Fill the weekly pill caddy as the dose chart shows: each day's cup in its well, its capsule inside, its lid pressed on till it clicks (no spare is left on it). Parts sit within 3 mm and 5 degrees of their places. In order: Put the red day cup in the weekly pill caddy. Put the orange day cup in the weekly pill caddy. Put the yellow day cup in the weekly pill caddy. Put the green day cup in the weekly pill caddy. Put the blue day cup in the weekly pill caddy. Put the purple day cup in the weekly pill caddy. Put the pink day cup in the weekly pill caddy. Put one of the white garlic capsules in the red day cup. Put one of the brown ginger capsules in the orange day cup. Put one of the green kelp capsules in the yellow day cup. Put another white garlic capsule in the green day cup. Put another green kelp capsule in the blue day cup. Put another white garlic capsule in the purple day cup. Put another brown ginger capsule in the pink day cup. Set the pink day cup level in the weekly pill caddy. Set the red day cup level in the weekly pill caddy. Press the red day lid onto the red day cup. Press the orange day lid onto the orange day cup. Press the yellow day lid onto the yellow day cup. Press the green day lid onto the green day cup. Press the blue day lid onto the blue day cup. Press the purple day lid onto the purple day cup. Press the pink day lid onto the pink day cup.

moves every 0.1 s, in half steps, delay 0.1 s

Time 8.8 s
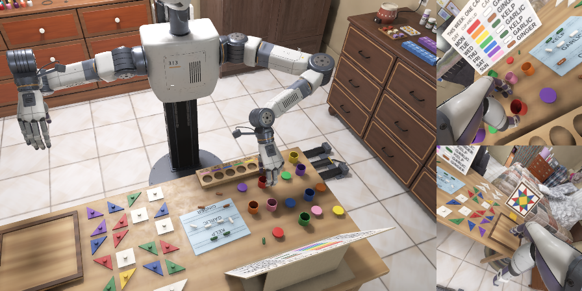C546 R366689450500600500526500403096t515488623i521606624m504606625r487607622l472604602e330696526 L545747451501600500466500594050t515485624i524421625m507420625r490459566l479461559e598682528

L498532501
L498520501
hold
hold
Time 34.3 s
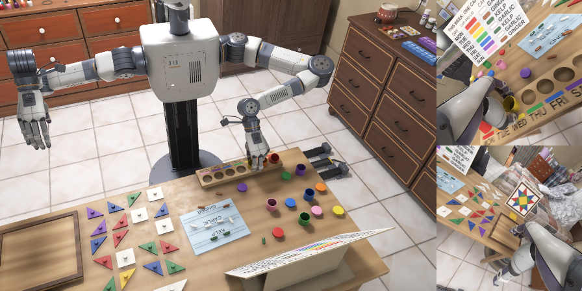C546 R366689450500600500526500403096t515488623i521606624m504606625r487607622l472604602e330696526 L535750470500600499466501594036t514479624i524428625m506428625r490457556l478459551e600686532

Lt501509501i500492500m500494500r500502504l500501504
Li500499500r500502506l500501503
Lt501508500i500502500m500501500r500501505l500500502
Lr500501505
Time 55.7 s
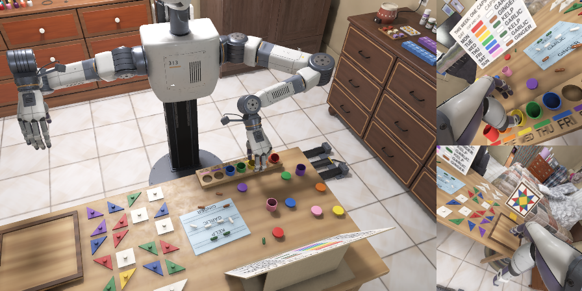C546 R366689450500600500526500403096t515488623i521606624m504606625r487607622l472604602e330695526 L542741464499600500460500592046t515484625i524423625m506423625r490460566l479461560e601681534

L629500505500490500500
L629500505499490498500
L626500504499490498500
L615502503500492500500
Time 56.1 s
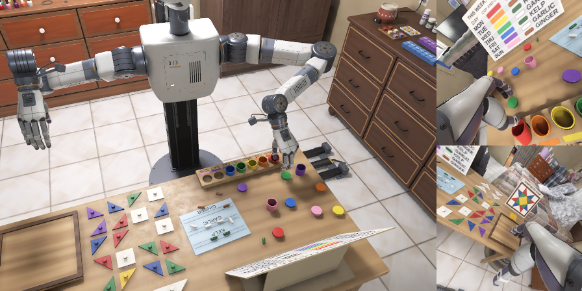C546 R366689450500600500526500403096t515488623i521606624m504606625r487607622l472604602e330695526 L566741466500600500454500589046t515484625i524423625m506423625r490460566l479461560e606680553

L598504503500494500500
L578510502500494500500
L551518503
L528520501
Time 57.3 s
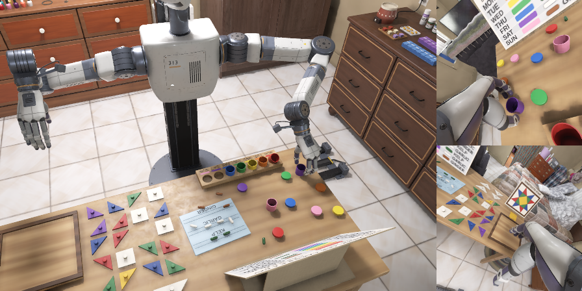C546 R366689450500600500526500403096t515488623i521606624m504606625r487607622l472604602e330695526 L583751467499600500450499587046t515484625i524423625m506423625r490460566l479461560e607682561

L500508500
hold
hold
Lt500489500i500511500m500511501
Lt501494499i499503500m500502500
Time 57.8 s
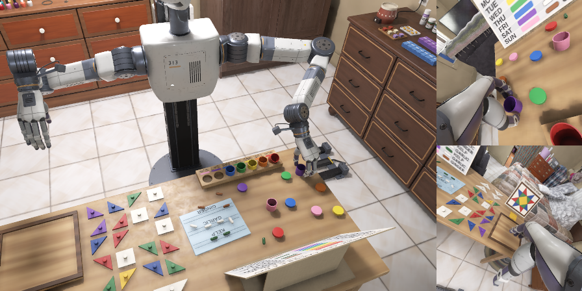C546 R366689450500600500526500403096t515488623i521606624m504606625r487607622l472604602e330695526 L583752467499600500450500587041t515481625i524426626m506425625r490460566l479461560e607682561

Lt500496500i500504500m500503500
Lt500496499i500503499m500503499
Lt501488498i499508499m500508499r500500498l500499498
Lt501482495i499510498m500509497r500500497l501500497
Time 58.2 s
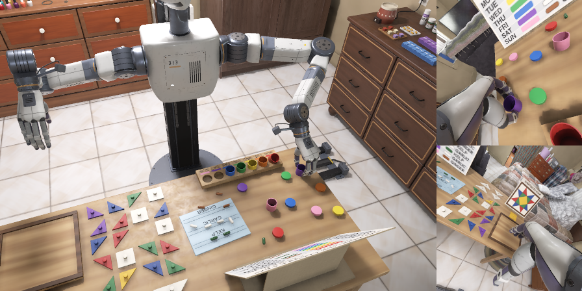C546 R366689450500600500526500403096t515488623i521606624m504606625r487607622l472604602e330695526 L583752467499600500450500587030t515476624i524430625m506431625r490460566l479461559e607682561

L500490500t501486496i499508498m500506498r500500497l501499497
L500472500t501484496i499509498m499507498r500500497l501499497
L490448498500502500500r500500497
L471432497500504500500t502484496i499509498r500500497l500500498
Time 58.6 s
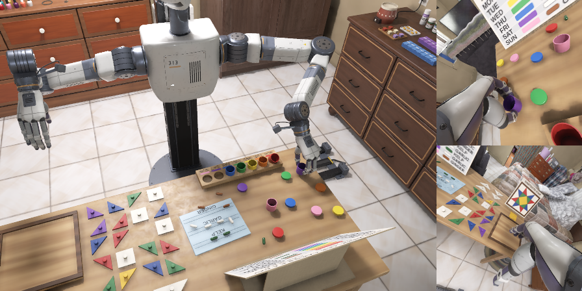C546 R366689450500600500526500403096t515488623i521606624m504606625r487607622l472604602e330695526 L583748467499600500451500587029t515475624i524431625m506432625r490460561l479460555e607681562

L441436495500506500500t502483496i499510498r500500497l500500498
L412458492500508500500m500507497l500500498
L392482491500508500500t502481495m500508497r500499497l500499498e492492429
L382494490500506500500i498511497l500499498e485494415
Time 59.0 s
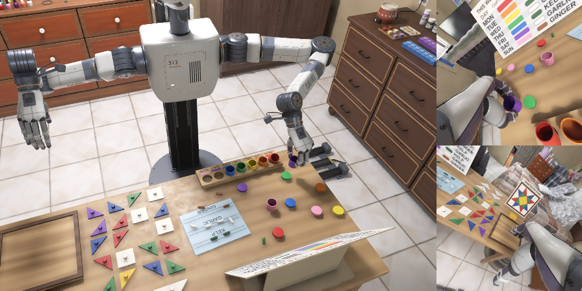C546 R366689450500600500526500403096t515488623i521606624m504606625r487607622l472604602e330695527 L568739465499600500455500589028t515475624i524431626m506432625r490460558l479460553e606679555

L382498490500506500500t502479494m500508497e480496406
L380500491502508499500t503478493i498512497m500509497r499499499l500499499e475498400
L383500492502508499500e467500398
L383502492500508500500r500498499e456500394
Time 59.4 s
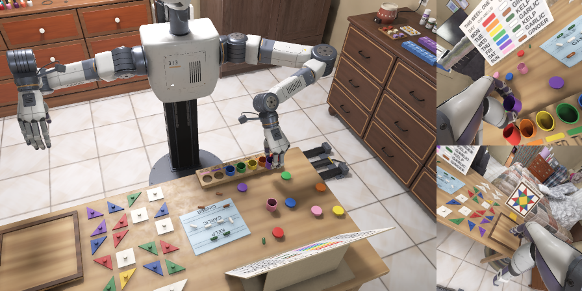C546 R366689450500600500526500403096t515488623i521606624m504606625r487607622l472604602e330695526 L546738463500600500459500591028t515474624i524431625m506432625r490458556l478458551e602679536

L383502492500506500500e451500395
L382500490500506500500
L386498490501506502500
L392500491501506502500
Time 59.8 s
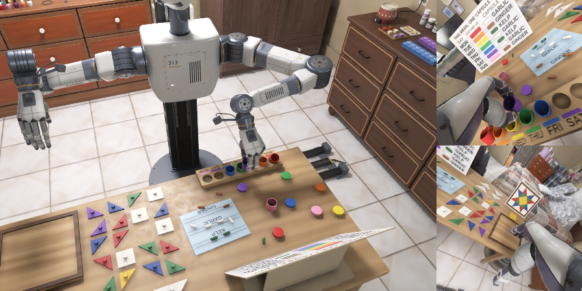C546 R366689450500600500526500403096t515488623i521606624m504606625r487607622l472604602e330695526 L524738461500600500462500593028t515474624i524431626m506432625r490457556l478458551e591679516

L404502494500506500500
L416508495500506500500
L435514496
L452522496
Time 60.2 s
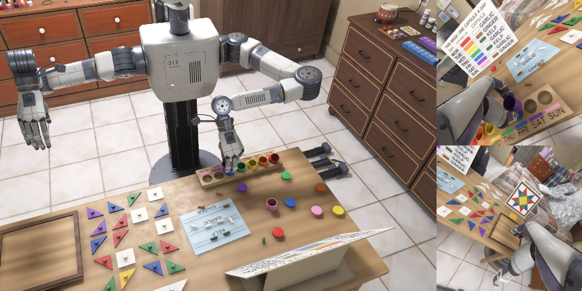C546 R366689450500600500526500403096t515488623i521606624m504606625r487607622l472604602e330695526 L507740459500600500466500594028t515474624i524431626m506432625r490457556l478458551e579681502

L471526497500502500500
L488526499
L498518501
L500508500
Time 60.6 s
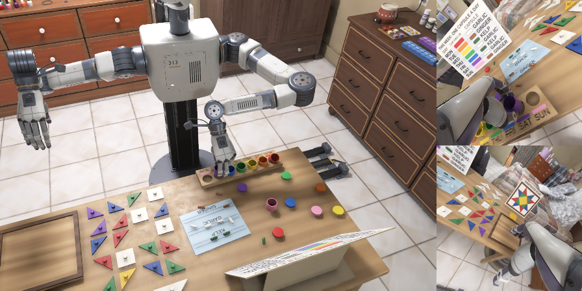C546 R366689450500600500526500403096t515488623i521606624m504606625r487607622l472604602e330695526 L503744459500600500466500594028t515474624i524431626m506432625r490457556l478458551e576684500

L500502500
Lt501479493i498513496r499500500
hold
hold
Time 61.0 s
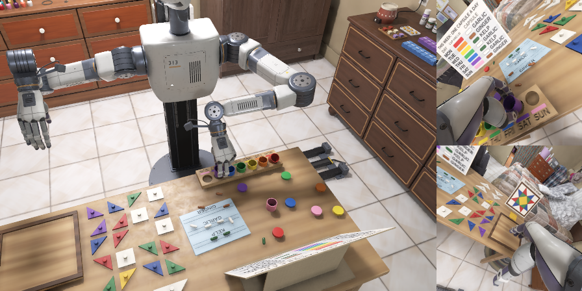C546 R366689450500600500526500403096t515488623i521606624m504606625r487607622l472604602e330695527 L503744459500600500466500594028t514474624i524431625m506432625r490457556l478458551e576684500

L500502500
L496506500
L496510500
L496512500
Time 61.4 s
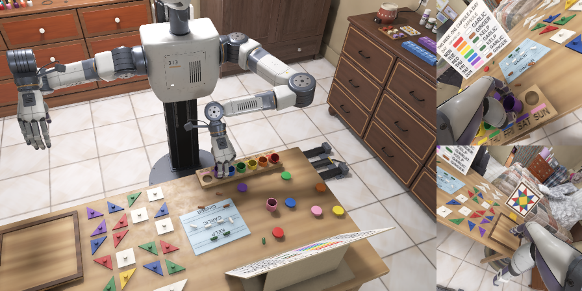C546 R366689450500600500526500403096t515488623i521606624m504606625r487607622l472604602e330695527 L503745459500600500466500594028t514474624i524431625m506432625r490457556l478458551e576684499

L500512500
L500512500
L500512500
L500514500
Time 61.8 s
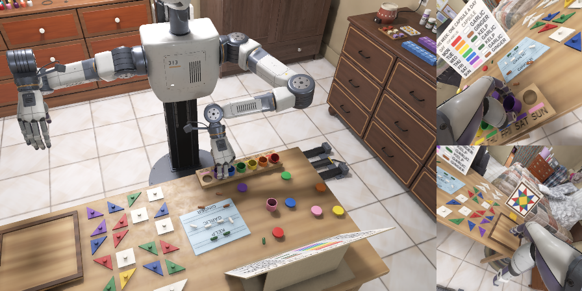C546 R366689450500600500526500403096t515488623i521606624m504606625r487607622l472604602e330695527 L503747459500600500466500594028t514475624i523431625m506432625r490457556l478458551e575686499

L500514500
L500514500t504478494m500510496
L497498499
hold
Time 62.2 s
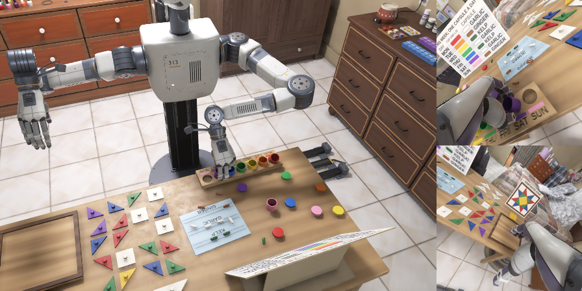C546 R367689450500600500526500403096t515488623i521606624m504606625r487607622l472604602e330695527 L503749459500600500466500594028t513475624i523432625m506432625r490457556l478458551e576686500

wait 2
Lt505477494m500509497
hold
L498504501
L498508501
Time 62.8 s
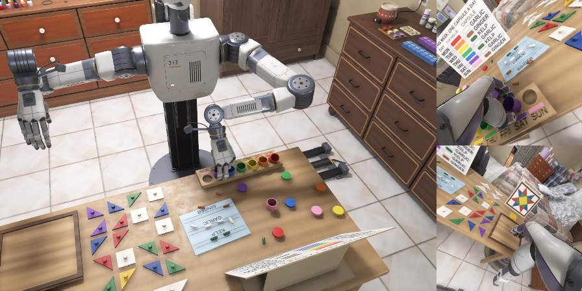C546 R366689450500600500526500403096t515488623i521606624m504606625r487607622l472604602e330695527 L503748459500600500466500594028t513475624i523432625m506432624r490457556l478458551e575686499

L498512501
L497514499500500500500
L497514499
Lt507477493
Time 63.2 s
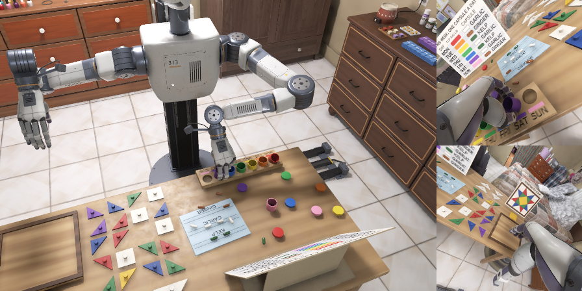C546 R367689450500600500526500403096t515488623i521606624m504606625r487607622l472604602e330695526 L503749459500600500466500594028t513475624i523432625m506432625r490457556l478458551e575687499

hold
hold
L502498499
hold
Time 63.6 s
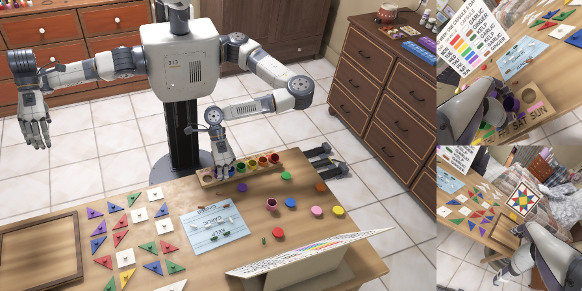C546 R366689450500600500526500403096t515488623i521606624m504606625r487607622l472604602e330695527 L503750459500600500467500594028t514475624i523431625m506432625r490457556l478458551e575687499

hold
Lt502478493
L499500498
L499502498t500487497i499507498m500505498
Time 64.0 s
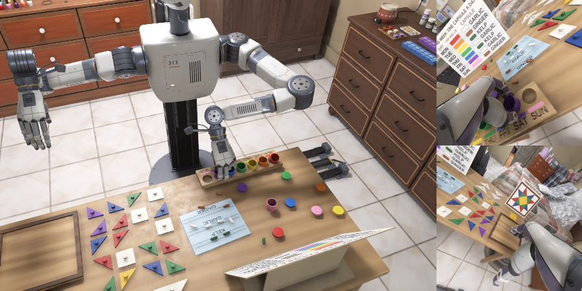C546 R366689450500600500526500403096t515488623i521606624m504606625r487607622l472604602e330695526 L503749459500600500466500594028t517475624i523431625m506433624r490457556l478458551e576687500

L497504499t500499500i500501500m500501500
L496506500t501502500i500498500m500498500
Lt501504500i500496500m500496500
Lt501508500i500493500m500493500r500501502l500501501
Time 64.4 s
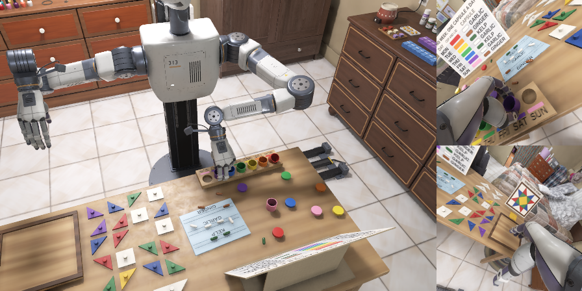C546 R366689450500600500526500403096t515488623i521606624m504606625r487607622l472604602e330695527 L503750459500600500466500594031t516476624i524429625m506431625r490457556l478458551e575687499

Lt500508500i500492500m500492500r500501504l500502504
Lt499508500i500493500m500495500l501503504
Lt499507500i500499500r500501506l501501505
Lt499507501i500502500m500500501
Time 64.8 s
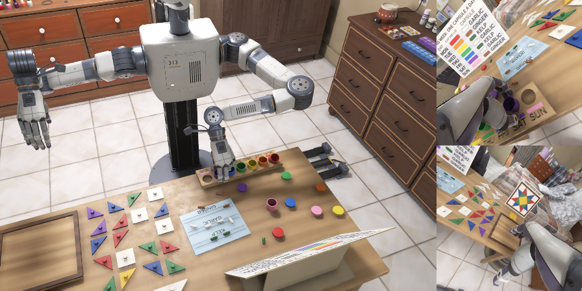C546 R366689450500600500526500403096t515488623i521606624m504606625r487607622l472604602e330695527 L503750459500600500466500594045t516482624i524421625m506423625r490458560l478461555e575687499

Lr500501505l500500503
L501494502t499505501r500500502
L503476501t499504501r500500502l500500502
L515458490t499501500
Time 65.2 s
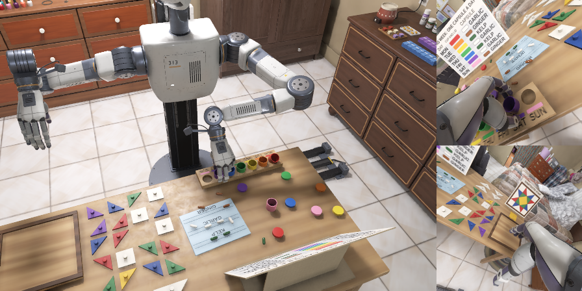C546 R366689450500600500526500403096t515488623i521606624m504606625r487607622l472604602e330695527 L503749459500600500466500594049t515487625i524423625m506423626r490459565l478461558e575686499

L538454473t500496500l501500501
L562466454
L582484441
L590494435t500498500
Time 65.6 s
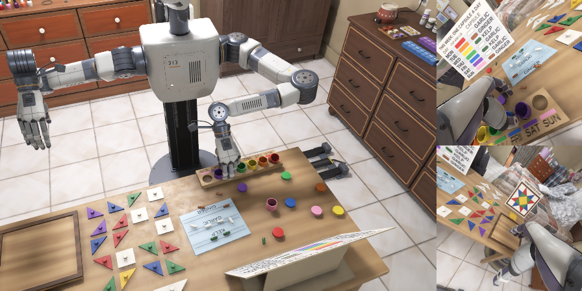C546 R366689450500600500526500403096t515488623i521606624m504606625r487607622l472604602e330695527 L511742453500600500466500594046t515485625i524423625m506423626r490459566l479461560e582681505

L592500434
L591500432
L591500432
L592500434
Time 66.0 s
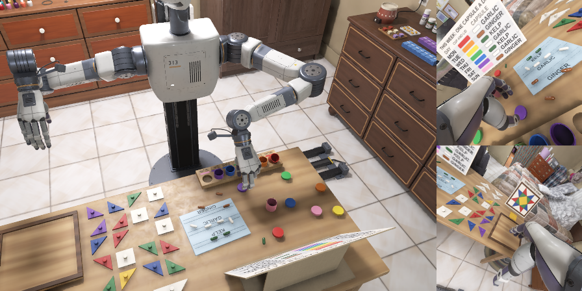C546 R366689450500600500526500403096t515488623i521606624m504606625r487607622l472604602e330695527 L528742441500600500467500594045t515483625i524423625m506423626r490459566l479461560e589680512

L586498439
L575500445
L563504453
L548512466
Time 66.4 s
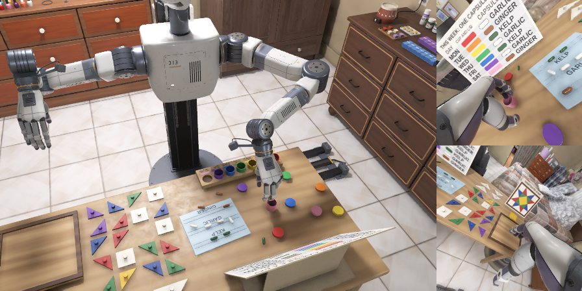C546 R366689450500600500526500403096t515488623i521606624m504606625r487607622l472604602e330695527 L544742430500600500467500594045t515483625i524423625m506423626r490459566l479461560e591680515

L530520480
L513520491
L503514496
hold
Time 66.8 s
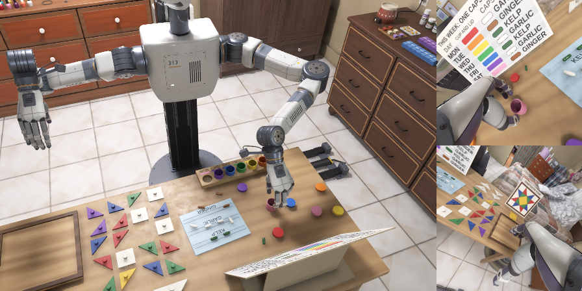C546 R366689450500600500526500403096t515488623i521606624m504606625r487607622l472604602e330695527 L550745426500600500466500594045t515483625i524423625m506423626r490459566l479461560e591682515

hold
hold
L500516500
L502530499
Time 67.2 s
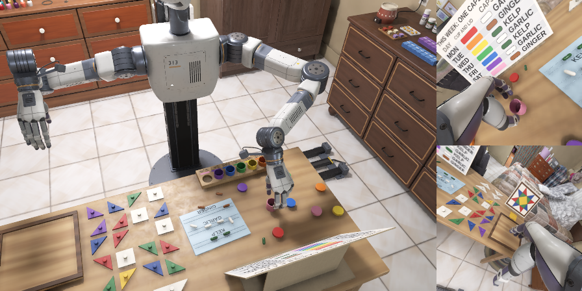C546 R366689450500600500526500403096t515488623i521606624m504606625r487607622l472604602e330695527 L549746426500600500466500594045t515483625i524423625m506423626r490459566l479461560e591682515

L502538499
L502532499
L500520500
L500508500
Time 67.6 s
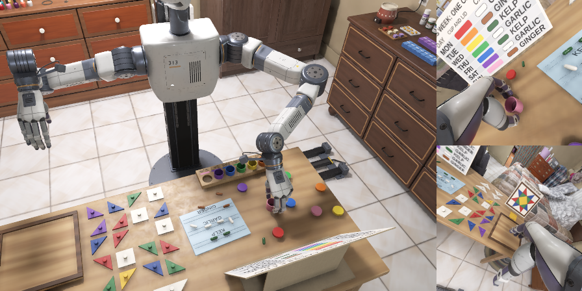C546 R366689450500600500526500403096t515488623i521606624m504606625r487607622l472604602e330695527 L550752426500600500466500594045t515483625i524423625m506423626r490459566l479461560e590685515

L500500500
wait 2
Lt500490500i500511501m500511500
Lt500494499i500502500m500503499r500500499
Lt500496500i500503500m500504500r500501500
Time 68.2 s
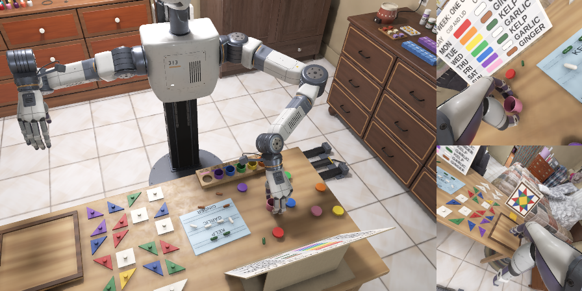C546 R366689450500600500526500403096t515488623i521606624m504606625r487607622l472604602e330695527 L550752426500600500466500594035t515478625i524428626m506429626r490459566l479461560e590685515

Lt500498500i500502500m500502500
Lt501491498i500508499m500506499r500500499l500500499
Lt501482495i499512497m500509497r500500497l500500497
Lt502477493i498514497m500511496
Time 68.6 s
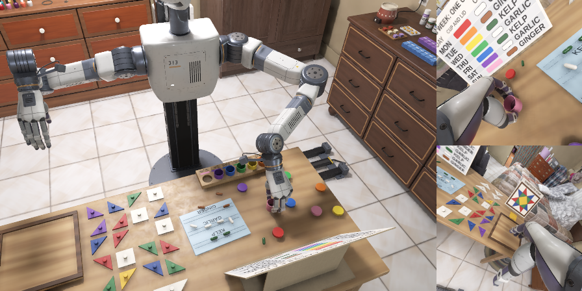C546 R366689450500600500526500403096t515488623i521606624m504606625r487607622l472604602e330695527 L550752426500600500466500594030t515475624i524430626m506432625r490460565l479461559e590685515

Lr500500497l501499497
L500488500t503477493i498514496r500500497
L500468500r500500497l501499498
L488444507r500500497l500500498
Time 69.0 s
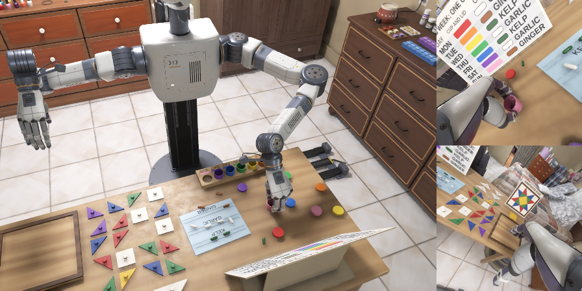C546 R366689450500600500526500403096t515488623i521606624m504606625r487607622l472604602e330695527 L550751426500600500466500594028t515474624i524431626m506433625r490460561l479460555e590684515

L466430518
L439438534r500499497l500500498
L412462548e484476482
L394486556
